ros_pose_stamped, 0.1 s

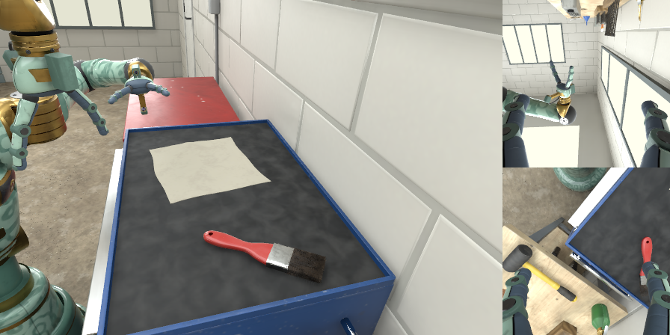R 384 33 257, 0 0 -100, 0 100 0, 83, tips 0 -50 96, 0 49 97. L 258 256 223, 72 -69 1, 69 72 9, 83, tips 0 50 96, 0 -49 97. Camera 712 -141 425, -40 75 -52, 87 49 4
right_pose: {position: {x: 0.3842, y: 0.0329, z: 0.2567}, orientation: {x: 0.000, y: -1.000, z: 0.002, w: 0.001}}
right_gripper: {position: 0.0832}
right_thumb: {thumb_x: 0.0000, thumb_y: -0.0495, thumb_z: 0.0965}
right_index: {index_x: 0.0000, index_y: 0.0490, index_z: 0.0969}
left_pose: {position: {x: 0.2579, y: 0.2563, z: 0.2228}, orientation: {x: 0.291, y: 0.639, z: -0.235, w: 0.672}}
left_gripper: {position: 0.0832}
left_thumb: {thumb_x: 0.0000, thumb_y: 0.0496, thumb_z: 0.0964}
left_index: {index_x: 0.0000, index_y: -0.0493, index_z: 0.0967}

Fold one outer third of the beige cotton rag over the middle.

right_pose: {position: {x: 0.3841, y: 0.0329, z: 0.2568}, orientation: {x: 0.000, y: -1.000, z: 0.001, w: 0.000}}
left_pose: {position: {x: 0.2355, y: 0.2529, z: 0.1682}, orientation: {x: 0.520, y: 0.628, z: -0.108, w: 0.569}}
